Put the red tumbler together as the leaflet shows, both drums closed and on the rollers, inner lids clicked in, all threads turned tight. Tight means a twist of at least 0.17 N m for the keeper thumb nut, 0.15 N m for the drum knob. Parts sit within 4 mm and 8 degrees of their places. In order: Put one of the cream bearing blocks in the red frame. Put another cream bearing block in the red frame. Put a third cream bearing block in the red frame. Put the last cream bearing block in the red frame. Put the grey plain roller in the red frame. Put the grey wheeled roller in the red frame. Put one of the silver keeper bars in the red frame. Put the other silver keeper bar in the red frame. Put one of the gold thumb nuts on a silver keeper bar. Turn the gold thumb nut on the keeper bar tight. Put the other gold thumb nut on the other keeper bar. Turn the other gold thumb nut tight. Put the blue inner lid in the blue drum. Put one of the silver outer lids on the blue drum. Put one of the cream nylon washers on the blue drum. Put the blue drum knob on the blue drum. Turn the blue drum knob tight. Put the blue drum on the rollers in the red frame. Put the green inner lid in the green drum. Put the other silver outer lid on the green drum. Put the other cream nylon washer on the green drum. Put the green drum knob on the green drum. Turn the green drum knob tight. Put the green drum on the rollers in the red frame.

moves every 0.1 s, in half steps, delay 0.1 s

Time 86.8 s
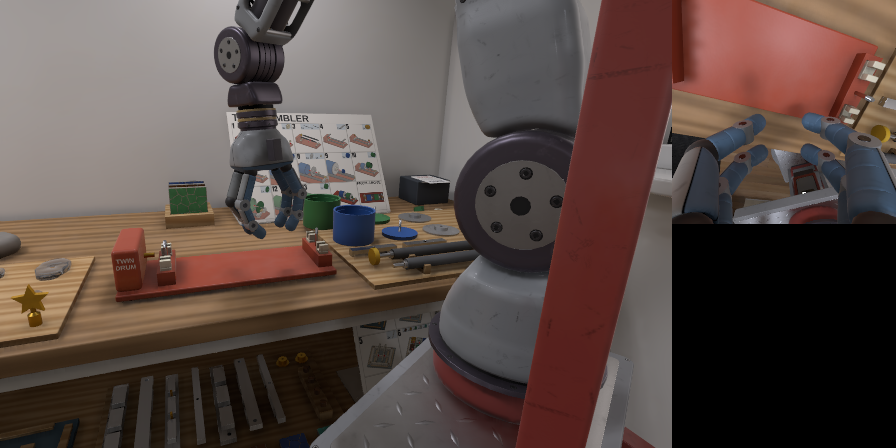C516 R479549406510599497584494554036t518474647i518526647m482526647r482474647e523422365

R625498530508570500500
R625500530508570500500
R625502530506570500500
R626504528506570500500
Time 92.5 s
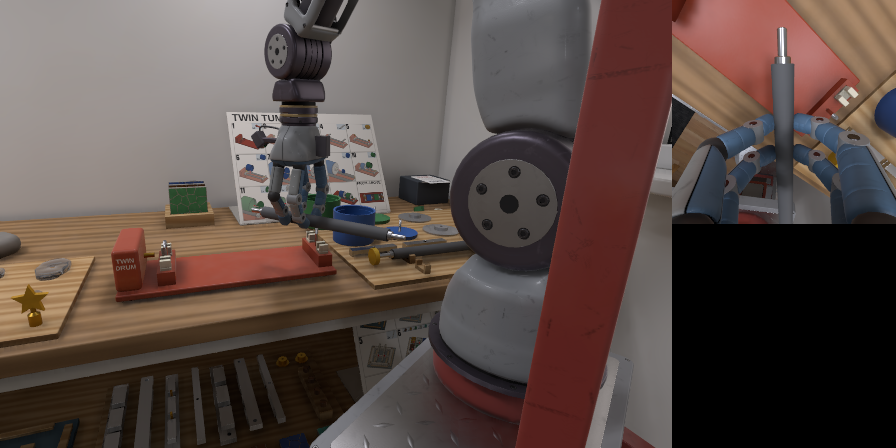C516 R484548411501600501539499592014t518485646i518515645m482515646r482485645e532419363

R384524479497408503500
R409534484499428501500
R440540489500454500500
R470530496499476501500
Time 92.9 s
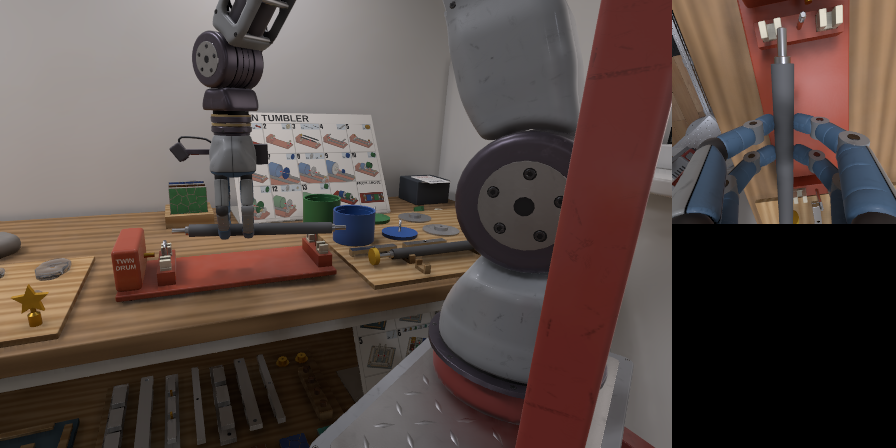C516 R460553406500600500475500597014t518485646i518515645m482515646r482485645e516424368

R490512499
hold
R500500500
hold
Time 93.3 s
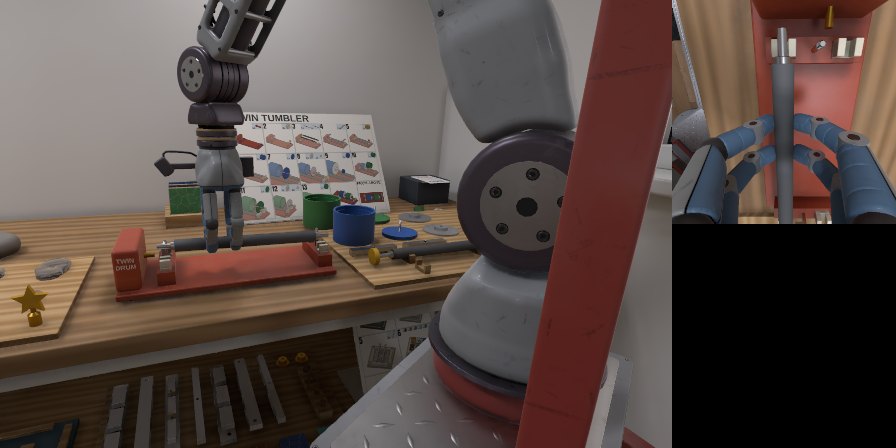C516 R457557406500600499465501594014t518485646i518515645m482515646r482485645e512427370

R497502500
R496506499
R497508500500502500500
R500510500
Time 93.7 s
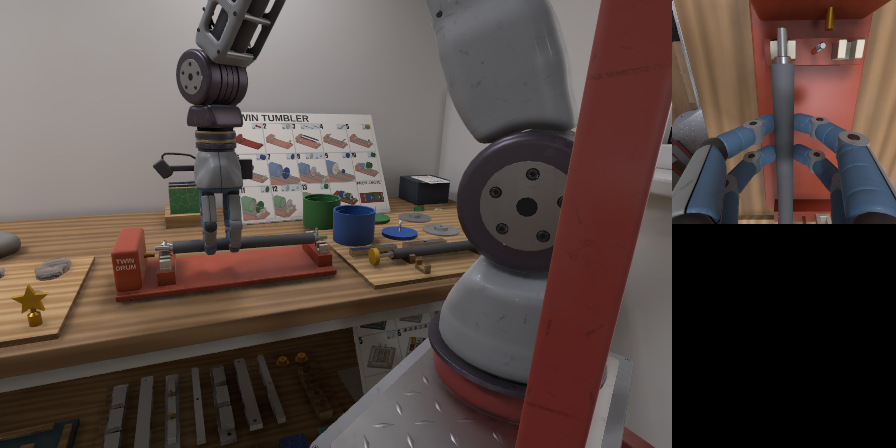C516 R456558405500600499465501594014t518485646i518515645m482515646r482485645e511427370

R501510501
R503506500
R503504500501500499500
R501510501
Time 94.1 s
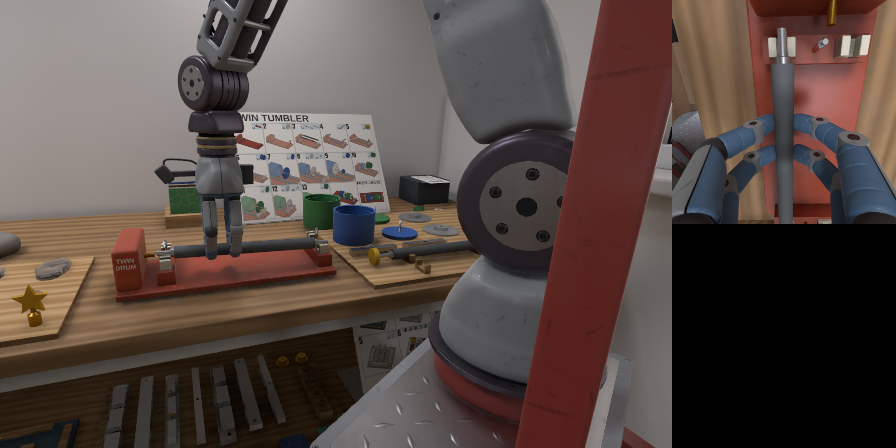C516 R456560405500600499466501594014t518485646i518515645m482515646r482485645e510428371

R500514500503500497500
R499514499501500496500
R499510499
R500506500
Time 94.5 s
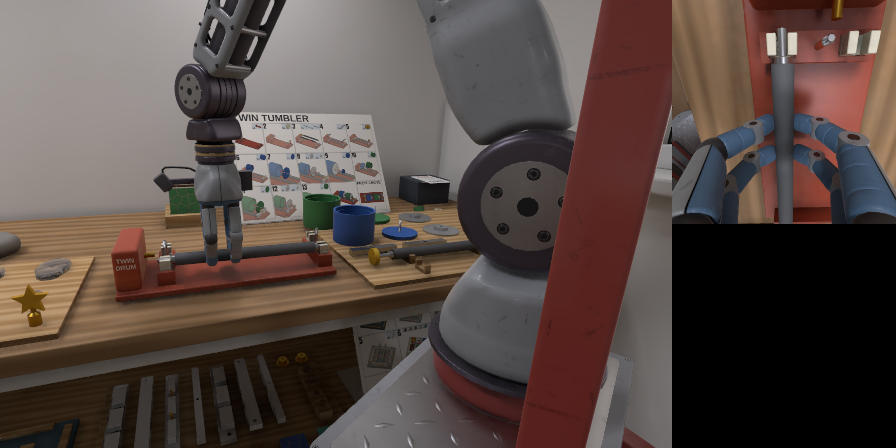C516 R456563406501600500466500594014t518485646i518515645m482515646r482485645e508429371

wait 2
Rt500514494i500481492m500480491r500519492
R500500500t500507498i500491497m500490497r500509497
Rt500499500i500500501m500500501r500500501
Ri500501500m500501500r500499500
hold
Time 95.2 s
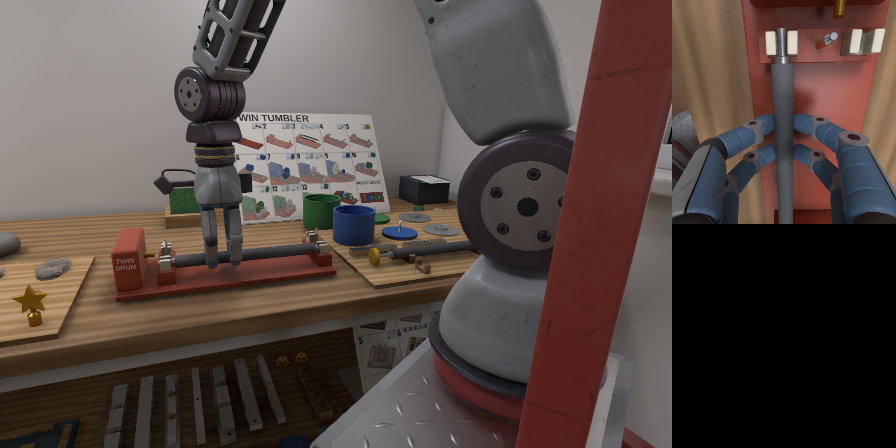C516 R456563406502600500466500594016t518484646i518516646m482516646r482484646e507429372

R500500500t500500499i500500499m500500499r500500499
R500494500t500499499i500501499m500501499r500499499
R500486500t500494500i500506500m500506500r500494500
R500478500t500491500i500509500m500509500r500491500
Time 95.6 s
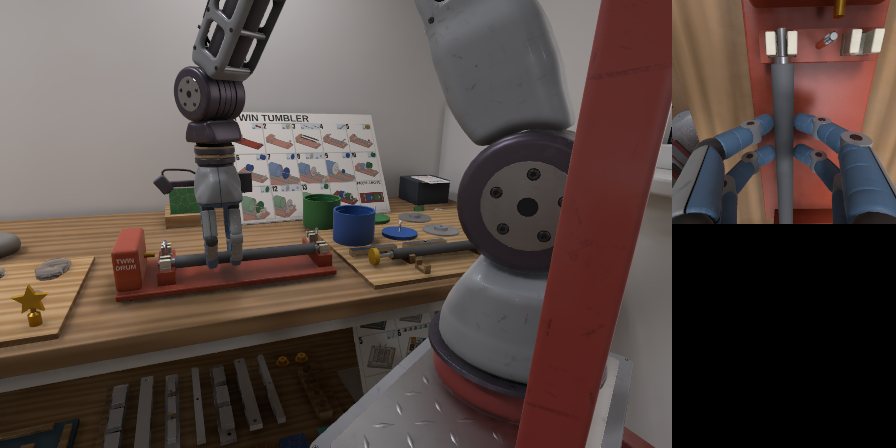C516 R456563406502600500466500594019t518483646i518518646m482517646r482483646e507429372

R501472501t500493501i500507501r500493501
R520466505
R545462514
R578468523
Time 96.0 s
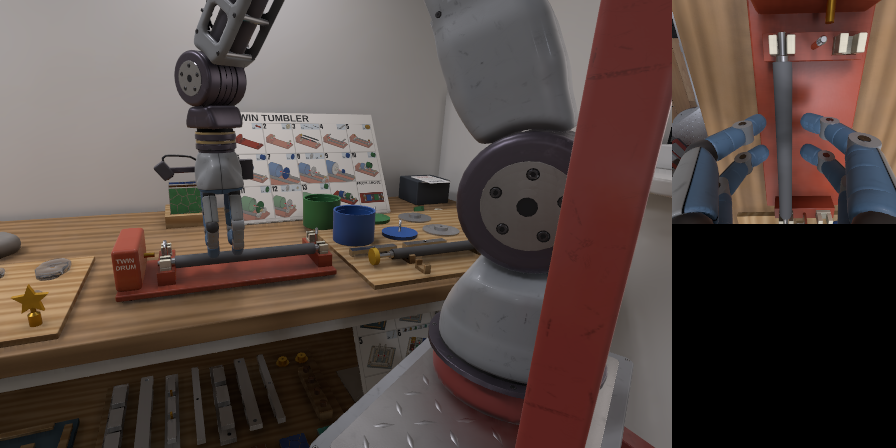C516 R458557406502600500466500594035t518474646i518525646m482526646r482475646e512426369

R605476530500500500500
R621482534
R625486535500500500500
R626492537
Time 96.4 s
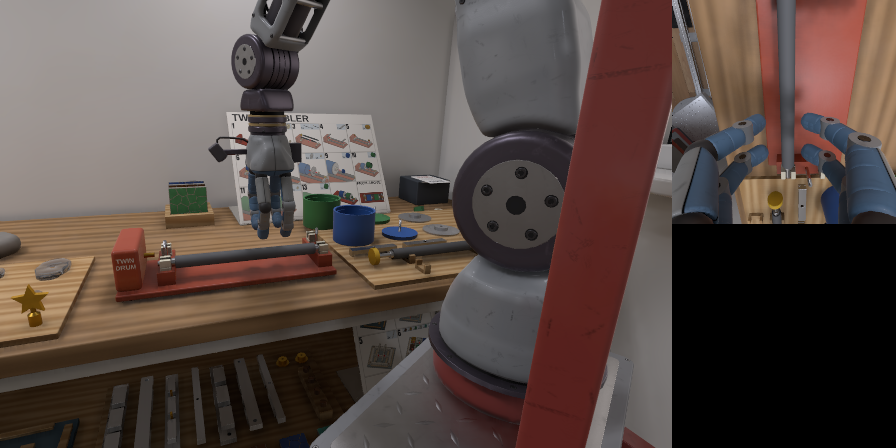C516 R479551412501600500466500594035t518474647i518526646m482526646r482475647e527421366

R626498537
R626502537500498500500
R626504537
R626506537
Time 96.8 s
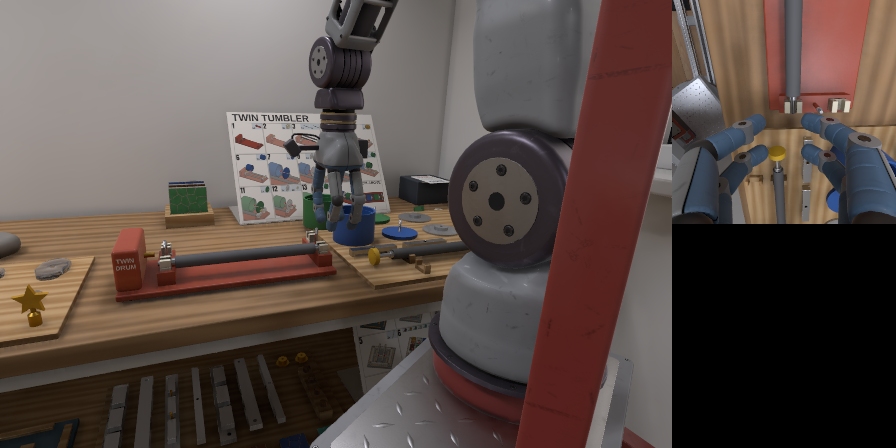C516 R506550420500600500465500594035t518474647i518526646m482526646r482475647e539419364

R626512537
R622518535
R612524534
R587532526
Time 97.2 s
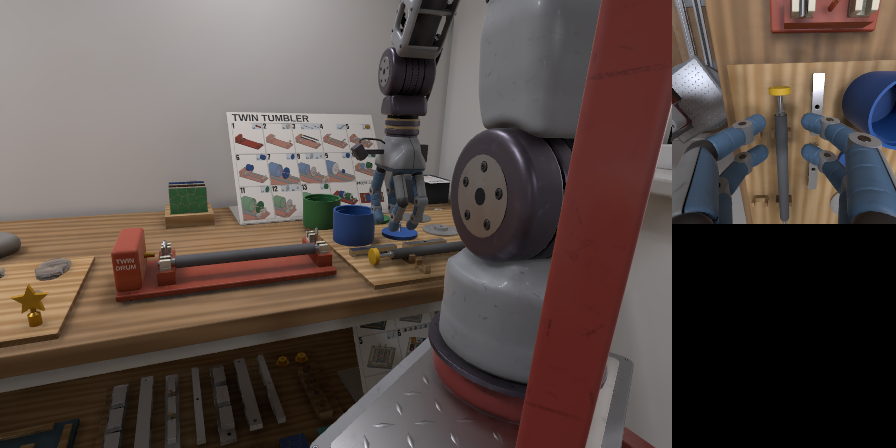C516 R534553428499600500465500594035t518474647i518526646m482526646r482475647e546419367

R557534519
R528522511500500500500
hold
hold
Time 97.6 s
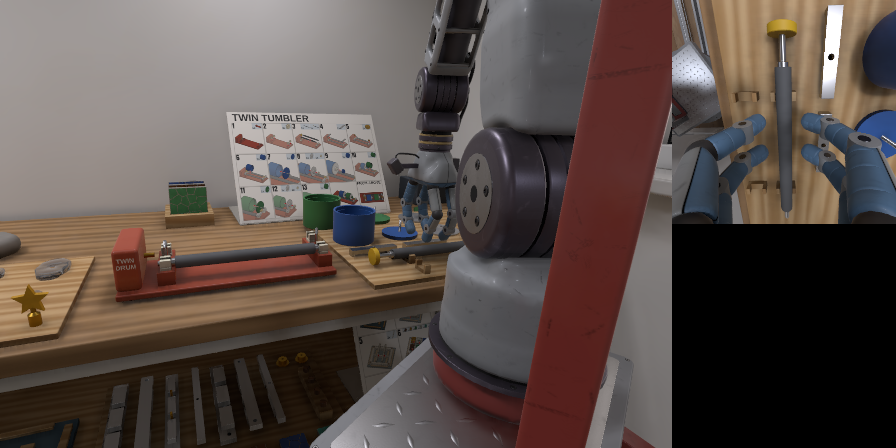C516 R547559432499600500465500594035t518474647i518526646m482526646r482475647e549421374

hold
R499516501t500503500i500497500m500497500r500502500
R499530501t500503499i500496499r500504499
R500536500500498500500t500508498i500488497m500489498r500512497
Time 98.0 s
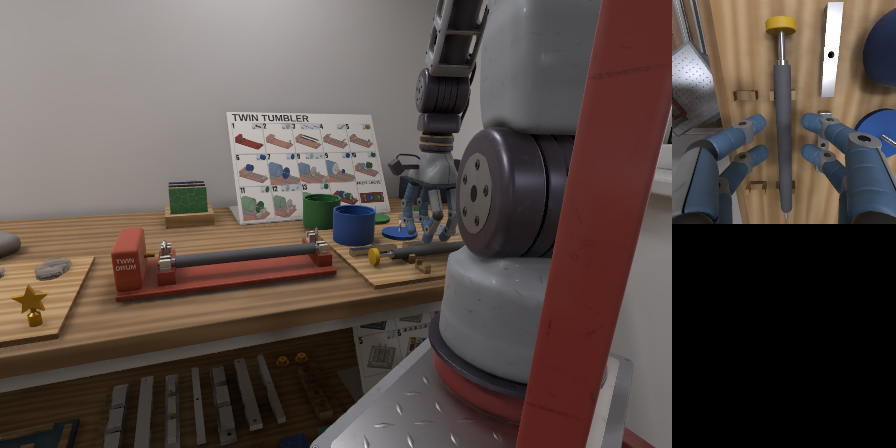C516 R547560432500600500465500594034t518475647i518525646m482526646r482475647e549421376

R500530500t500501500i500499500m500499500r500501500
R500524500t500503499i500496499m500495499r500504499
R499516499t500497501i500505502m500503501r500495502
R500510500
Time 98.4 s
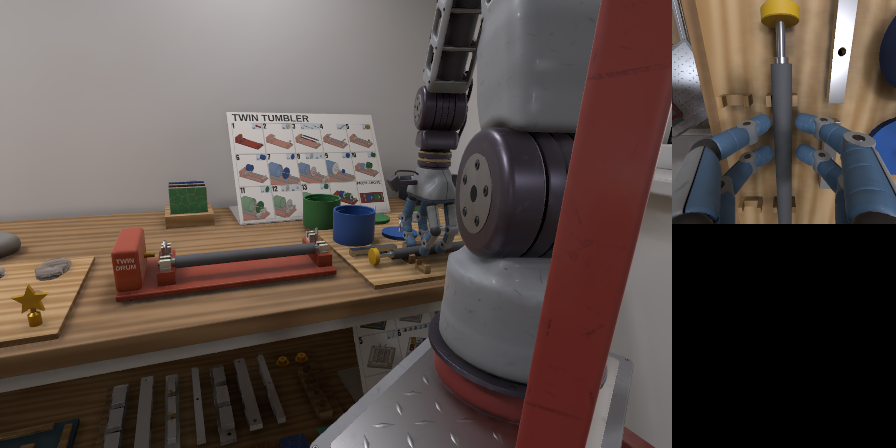C516 R547566432500600500464500593024t518479646i518519645m482520646r482480645e549423382

Rm500503501
hold
hold
Rt500503500i500496500m500497500r500504500
Rt500504500i500495500m500496500r500506500
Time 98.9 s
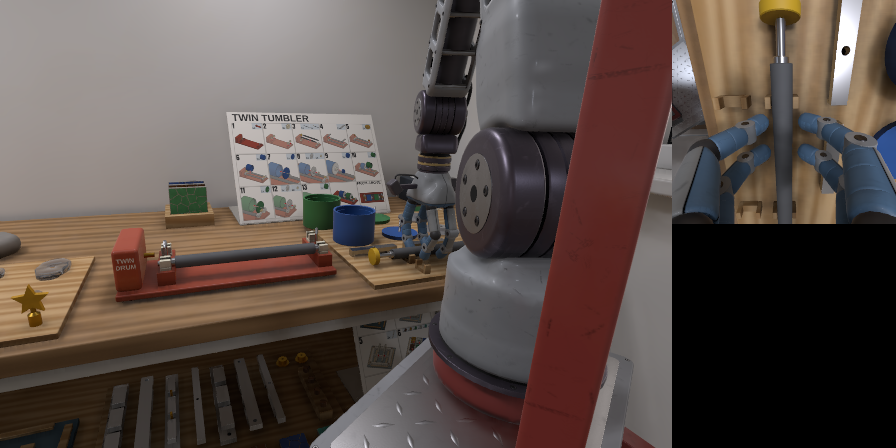C516 R547568432500600500464500593029t518477646i518523647m482522646r482477647e549424384

Rt500504500i500495500m500496500
Rt500504500i500495500m500496500r500506500
Rt500504500i500495500m500496500
Rt500502500i500499499m500498500r500502499
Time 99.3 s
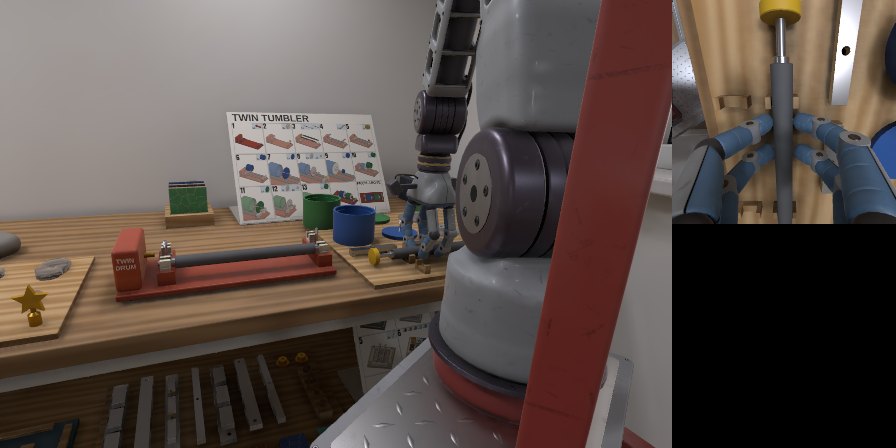C516 R547568432500600500464500593019t518482646i518517647m482518646r482483647e549424384

Rt500505498i500491496m500492497r500511496
R500500500t500511495i500482492m500483493r500520491
Rt500516493i500476489m500478490r500526488
hold
R500494500
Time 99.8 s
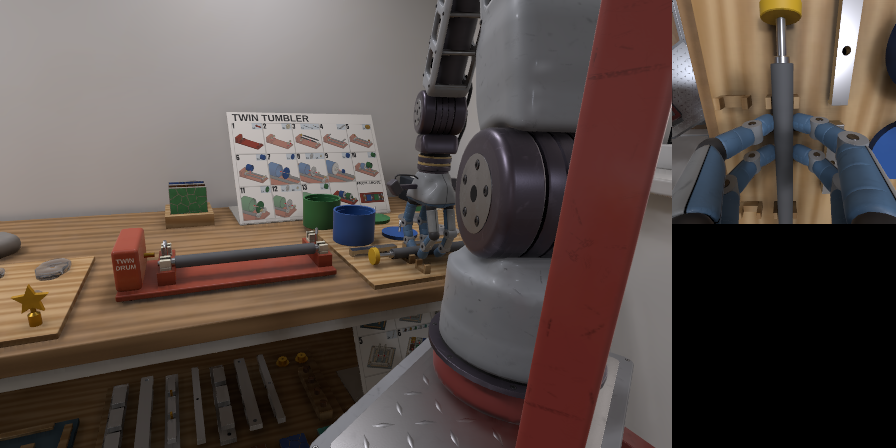C516 R547568432500600500464500593014t518485646i518515646m482515646r482485646e549424384

R500486500
R500478500m500479490
R500472500
R490462499
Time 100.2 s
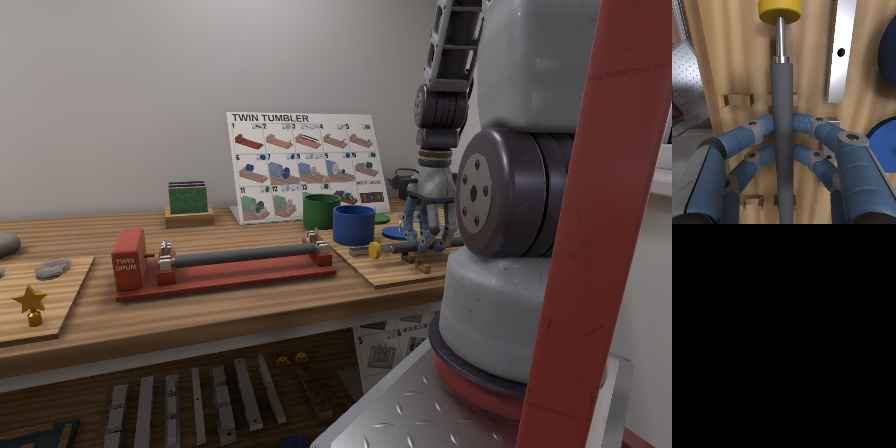C516 R547564432499600500464500593014t518485646i518515646m482515646r482485646e549423381

R475450497
R449444495
R418446493
R394452489
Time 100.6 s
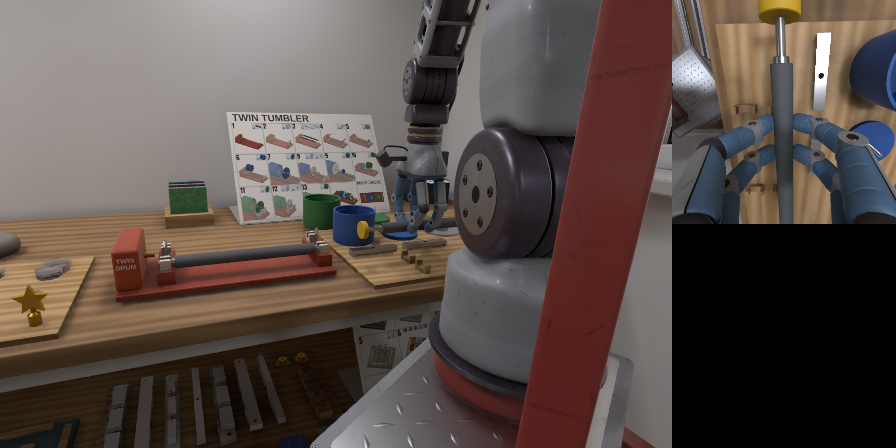C516 R539554431500600500464500593014t518485646i518515646m482515646r482485646e547420371

R385462486
R381470487500502500500
R378476487
R377482486
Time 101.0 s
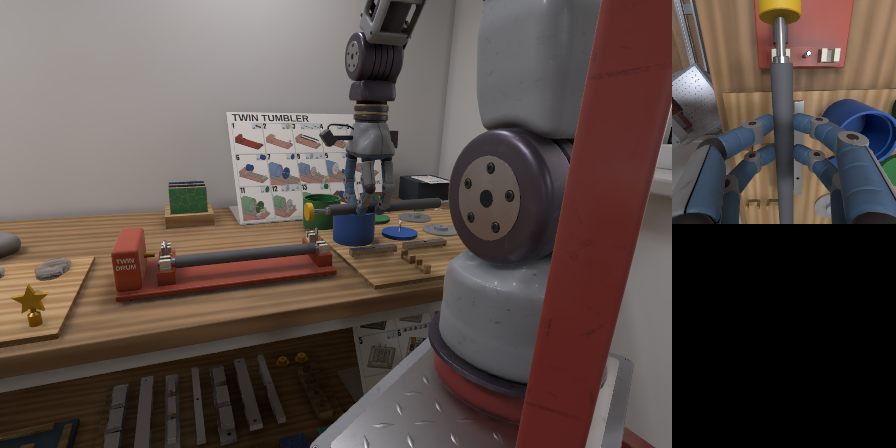C516 R514546428500600500465500594014t518485646i518515646m482515646r482485646e542418365

R375486485
R374492486
R374498486
R377506486
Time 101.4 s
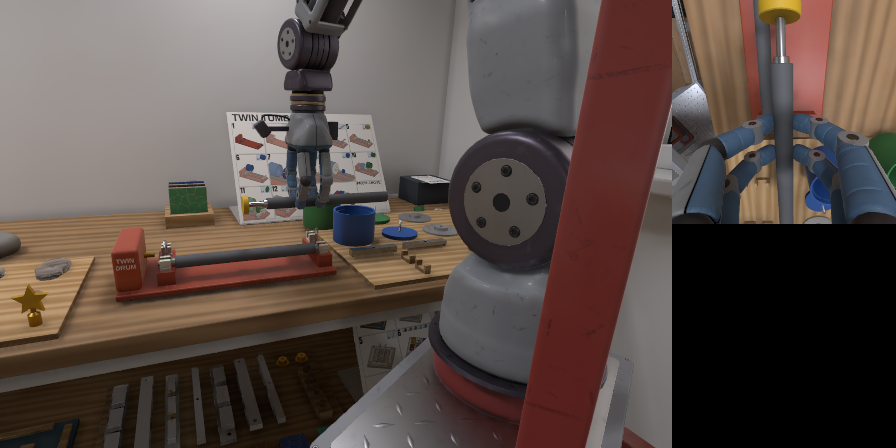C516 R487543425500600500465500594014t518485646i518515646m482515646r482485646e533420367

R377514486
R381526487
R391540489500500500500
R416550491
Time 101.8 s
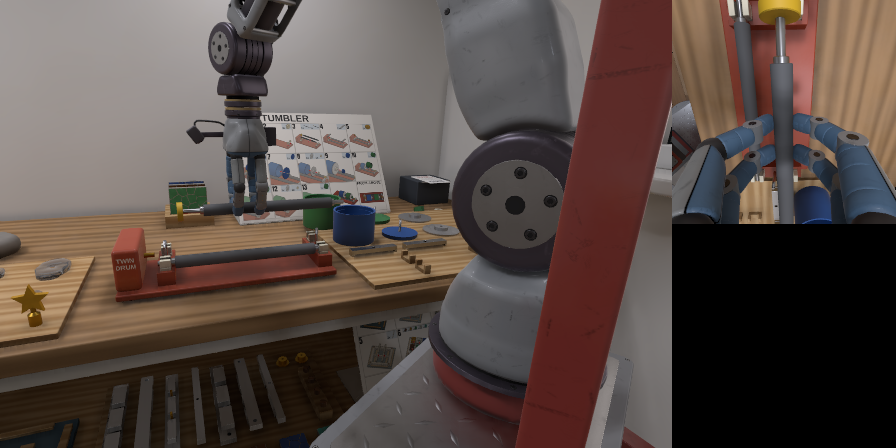C516 R461547422500600500465500594014t518485646i518515646m482515646r482485646e519425372

R449554495
R476540499
R492520500
hold
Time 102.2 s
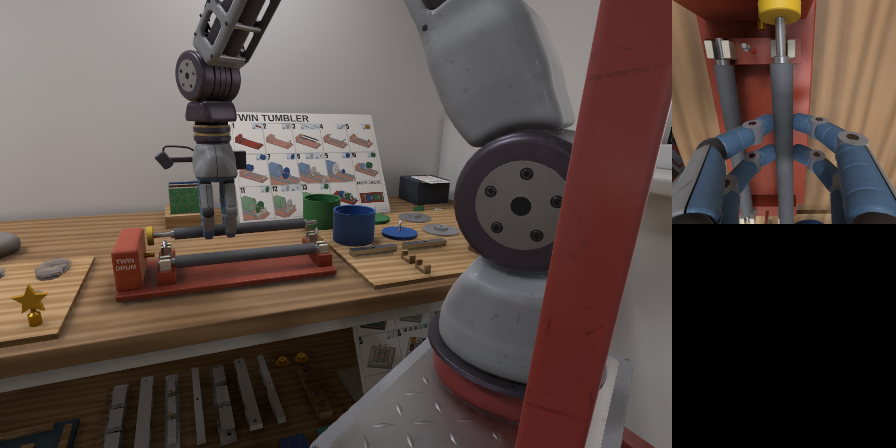C516 R451557421500600500465500594014t518485646i518515646m482515646r482485646e507431377

hold
hold
R500502500499502501500
R499506501499504501500
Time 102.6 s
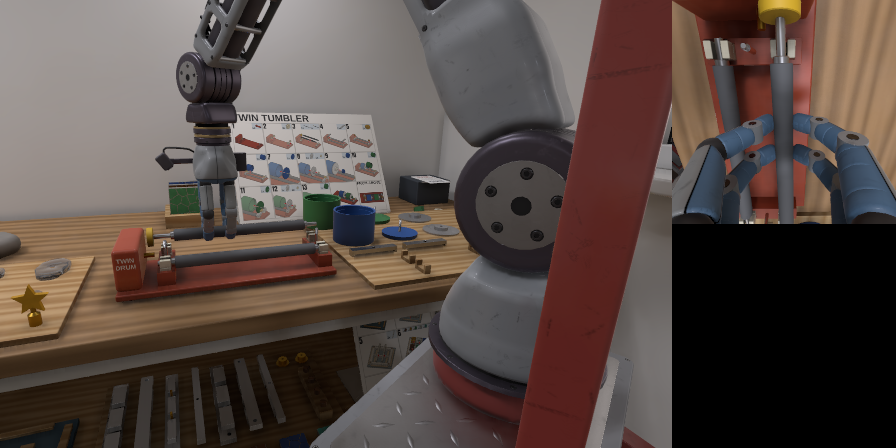C516 R451557421500600500465500594014t518485646i518515646m482515646r482485646e507431378

R499510501
R500512500501500501500
R503508500
R504504501500500500500
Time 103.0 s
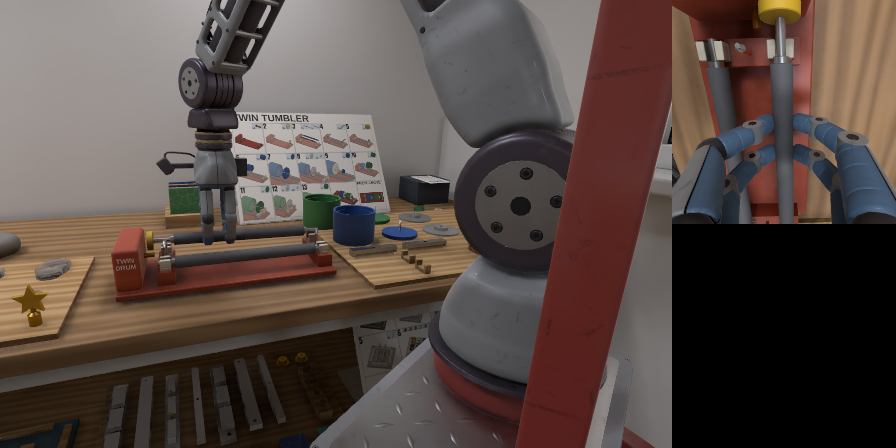C516 R451559421499600500466500594014t518485646i518515646m482515646r482485646e506432378

R501506501500500497500
R500512500501500496500
R499514499
R499512499500500497500
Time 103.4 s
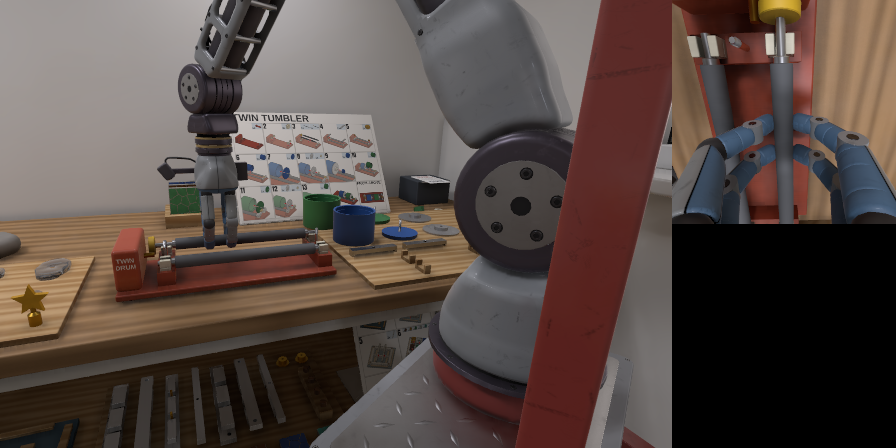C516 R451562421500600500466500594014t518485646i518515646m482515646r482485646e505433379

R500508500
R500504500501500499500
hold
hold
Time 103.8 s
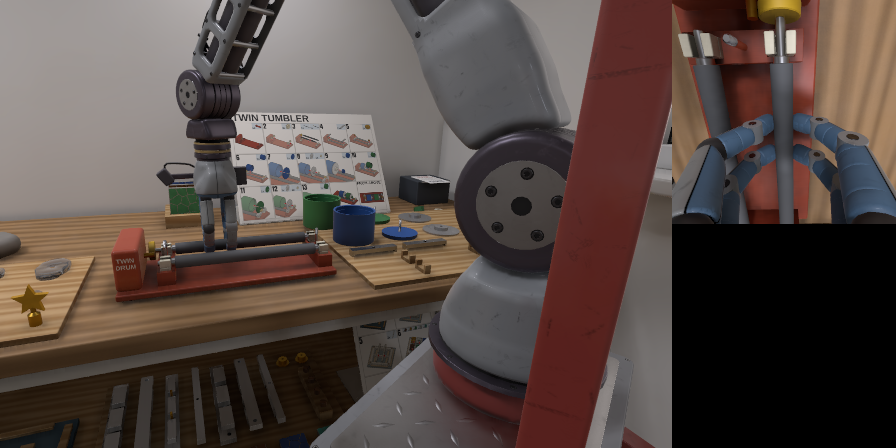C516 R451563421501600500466500594014t518485646i518515646m482515646r482485646e503434380

R500500500
hold
Rt500511495i500483493m500484493r500518492
Rt500504499i500494498m500494498r500506498
R500500500500502500500t500499500i500501500m500501500r500499500
hold
Rt500499500
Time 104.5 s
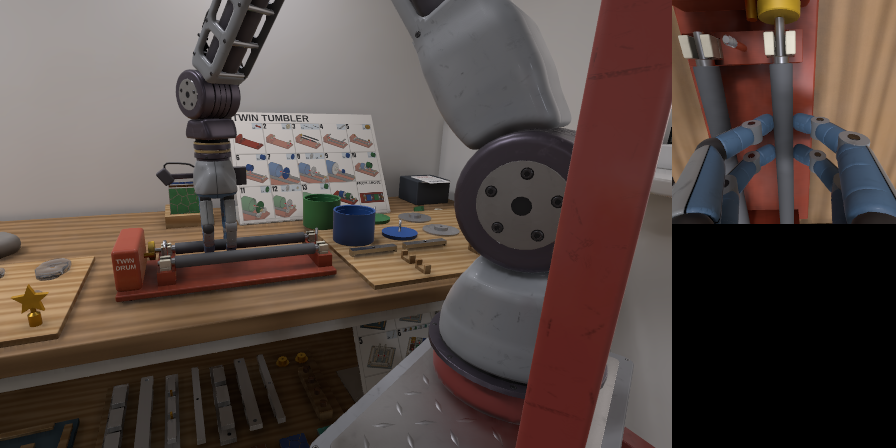C516 R451563421501600500467500594017t518483646i518516646m482517646r482483647e503434380

Ri500501500m500500499r500499500
Rt500497500i500503500m500502500r500497500
R500494500t500492500i500508500m500507500r500491500
R500486500t500489500i500510500m500511501r500490500
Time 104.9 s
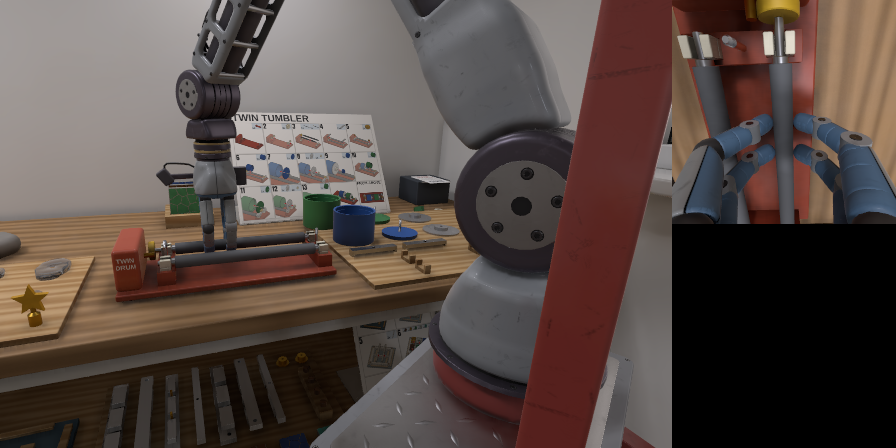C516 R451563421501600500467500594022t518481646i518518646m482518646r482481647e503434380

R500478500t500493501m500509501
R504472501t500497500
R520464505
R544462512
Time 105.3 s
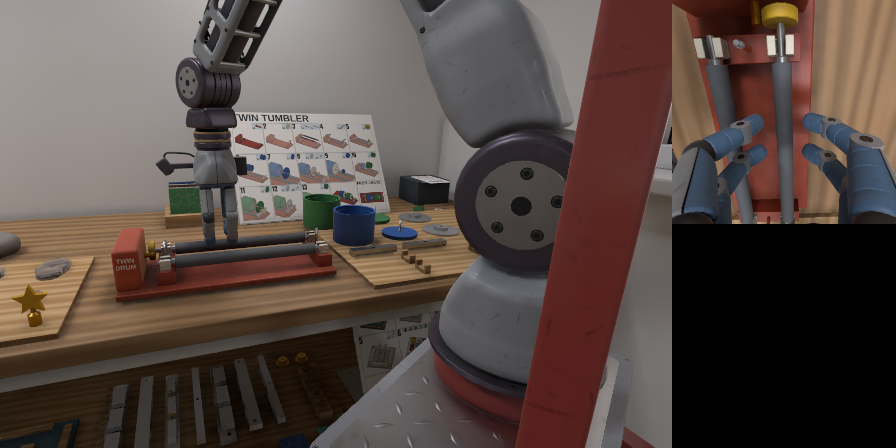C516 R452558421501600500467500594039t518472646i518527646m482528647r482473647e506432378

R577464522
R604468528500498500500
R618472531
R622478532
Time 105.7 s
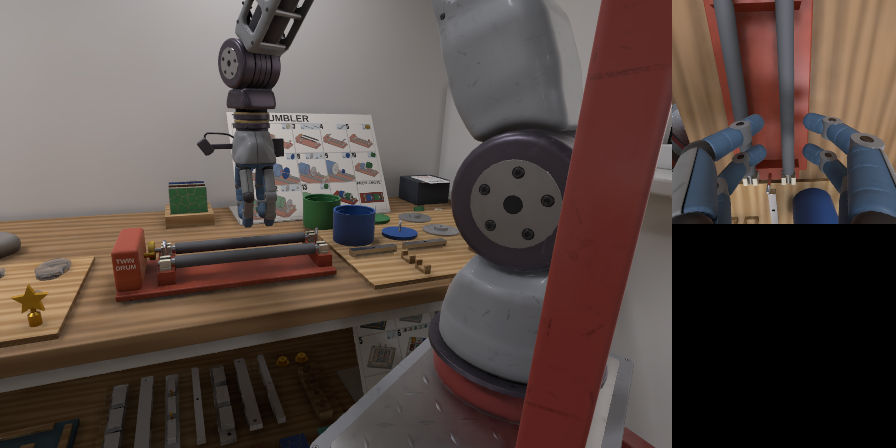C516 R470550426500600501466500594039t518472646i518528646m482528647r482472647e518426375

R623486534499500499500
R625490535
R625494535500498500500
R625496535
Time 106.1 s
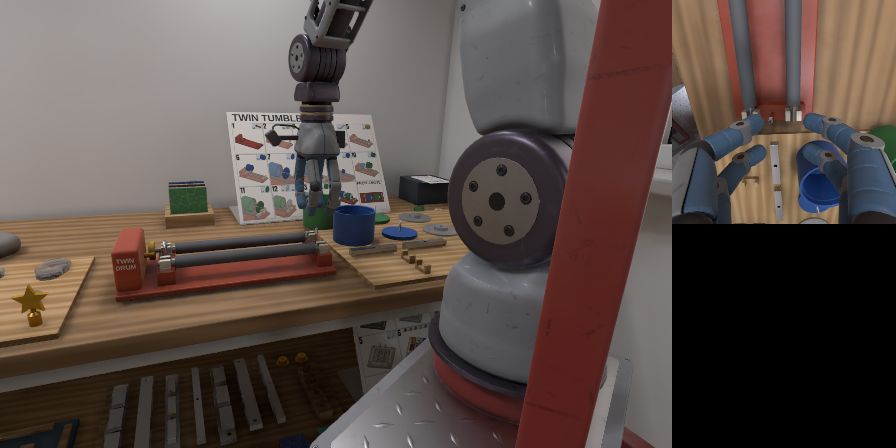C516 R497547433500600500466500594039t518472646i518528646m482528647r482472647e531422373

R625502535
R625508535
R623514534
R621522534
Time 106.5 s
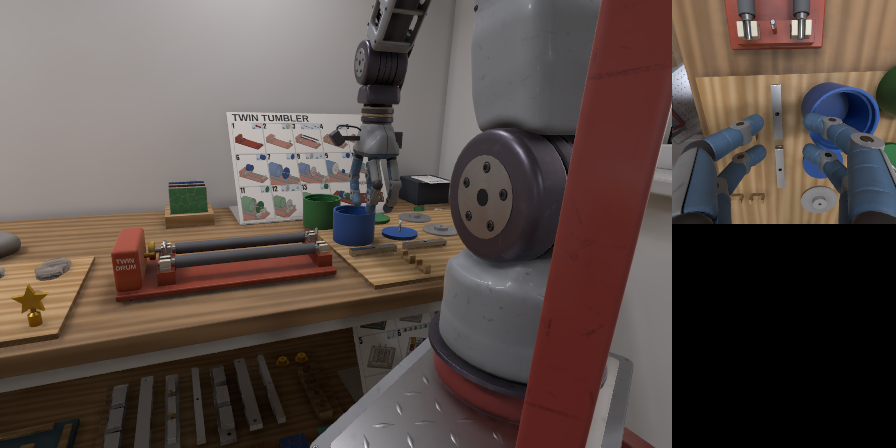C516 R524548441499600500465500594039t518472646i518528646m482528647r482472647e541421373

R615536534499498499500
R602548530
R570556520
R538554512501500499500
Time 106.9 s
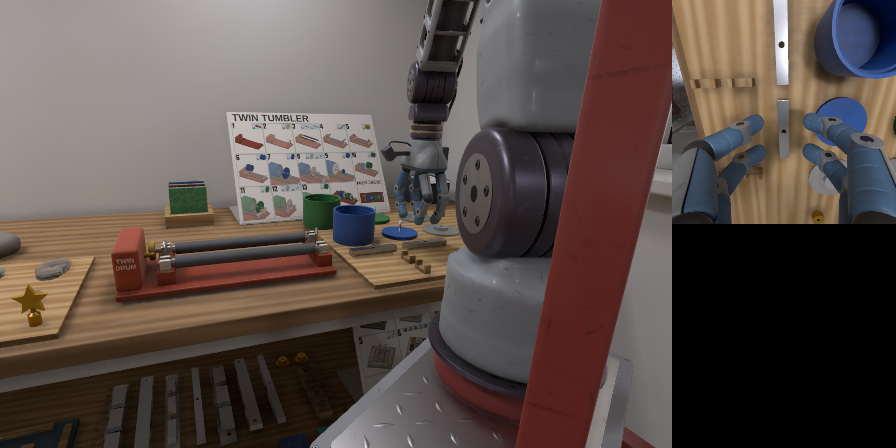C516 R548556447499600499465501594039t518472646i518528646m482528647r482472647e549423382

R516534507
hold
hold
hold
